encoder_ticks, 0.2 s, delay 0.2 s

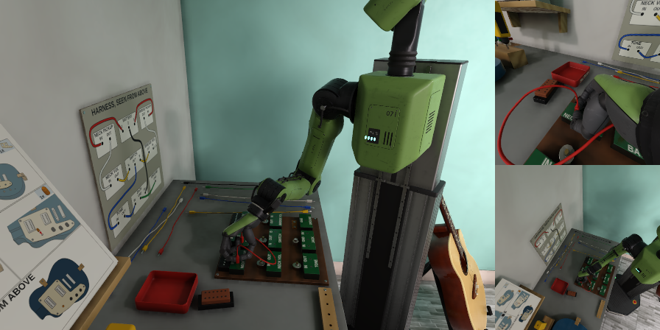R joints -15 18 127 -65 66, 446 -227 831, 39 33 -86, 72 -69 6, 0, tips 18 35 106, 19 55 108, 6 45 63, -10 43 56. Torso joints 687. Base. Camera 948 268 1412, -69 -62 -38, -66 75 -2
1879,2257,3496,1309,2797,0,18,35,106,19,55,108,6,45,63,-10,43,56,687,0,0,2048

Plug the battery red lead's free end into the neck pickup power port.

1874,2260,3501,1309,2800,1,18,34,106,19,56,108,6,45,63,-10,43,56,687,0,0,2048
